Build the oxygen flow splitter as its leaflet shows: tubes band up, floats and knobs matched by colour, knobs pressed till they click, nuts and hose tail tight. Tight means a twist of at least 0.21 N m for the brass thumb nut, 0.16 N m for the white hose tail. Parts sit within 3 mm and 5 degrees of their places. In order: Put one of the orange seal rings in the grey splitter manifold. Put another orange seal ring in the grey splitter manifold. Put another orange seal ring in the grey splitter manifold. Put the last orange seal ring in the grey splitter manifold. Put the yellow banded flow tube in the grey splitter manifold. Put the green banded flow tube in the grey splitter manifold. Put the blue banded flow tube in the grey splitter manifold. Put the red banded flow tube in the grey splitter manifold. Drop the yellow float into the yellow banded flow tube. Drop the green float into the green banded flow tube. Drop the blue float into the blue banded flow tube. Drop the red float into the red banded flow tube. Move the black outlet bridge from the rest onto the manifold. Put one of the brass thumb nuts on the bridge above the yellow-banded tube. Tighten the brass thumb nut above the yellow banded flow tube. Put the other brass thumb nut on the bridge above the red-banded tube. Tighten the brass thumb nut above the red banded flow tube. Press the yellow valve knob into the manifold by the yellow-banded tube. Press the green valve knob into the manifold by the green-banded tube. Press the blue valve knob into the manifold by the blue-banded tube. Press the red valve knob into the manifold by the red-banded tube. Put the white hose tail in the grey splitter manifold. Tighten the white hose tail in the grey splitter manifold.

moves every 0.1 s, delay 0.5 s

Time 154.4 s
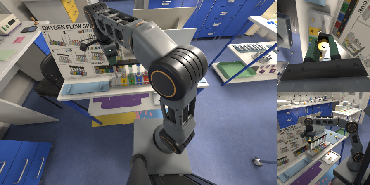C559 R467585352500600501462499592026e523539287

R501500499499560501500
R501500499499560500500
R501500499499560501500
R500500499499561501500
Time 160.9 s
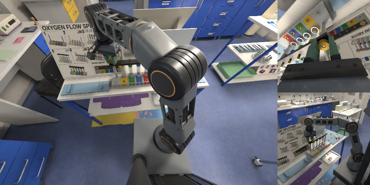C559 R467586352500600500408500539026e522540287

R501500500500560500500
R501500499500560500500
R501500499500559500500
R501500499500559500500
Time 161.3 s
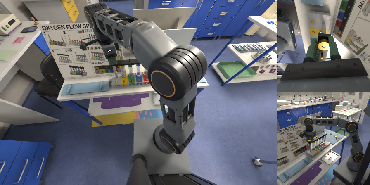C559 R467586352500600500481500598026e522540287

R501500499500560501500
R501500499500560501500
R501500499500560500500
R500500499499559500500
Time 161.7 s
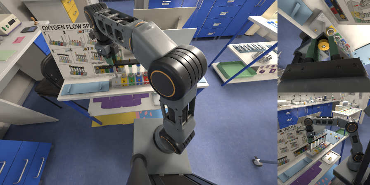C559 R467586352500600501563500578026e522540287

R500500499499559501500
R500500499500560501500
R500500499500558501500
R500500499500551501500
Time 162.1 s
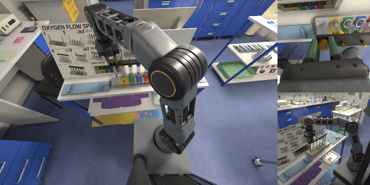C559 R467586352500600501600500501026e522540287

R500500499500542501500
R500500499500531501500
R500500499500521500500
R500500499500517500500
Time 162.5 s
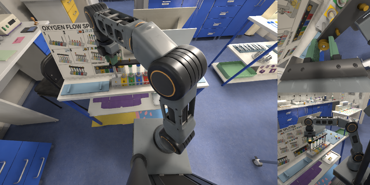C559 R467586352500600501573500432026e522540287

R499500499500516500500
R499500499500517500500
R499500499500516500500
R499500499500510500500
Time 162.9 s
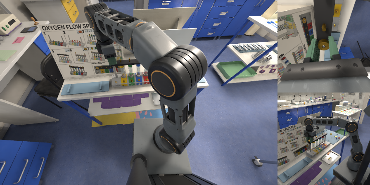C559 R467586352500600500526500404026e522540287

hold
hold
R499500499500509500500
R499500499500517500500
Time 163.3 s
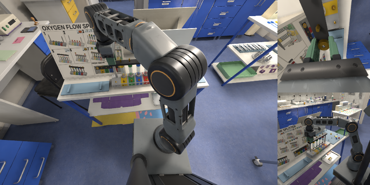C559 R467586352500600500500500400026e522540287

R500500500500513501500
hold
R500500500500502500500
hold
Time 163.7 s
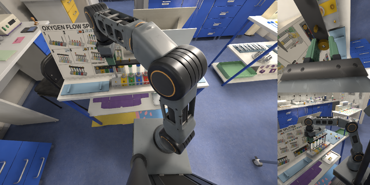C559 R467586352500600500495500400026e522540287

hold
R500500499500501500510
hold
hold
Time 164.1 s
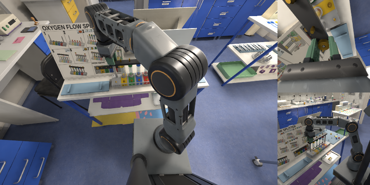C559 R467586352500600500481500402026e522540287

hold
hold
hold
R500492500
R501485500500499500500
